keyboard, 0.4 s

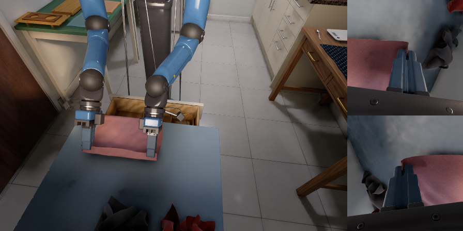R -279 561 335, -8 69 -72, 7 72 69, 2. L -60 560 310, -8 70 -71, -7 -72 -69, 2. Base. Camera 727, 2 76 65, 100 -3 0

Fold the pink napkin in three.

-
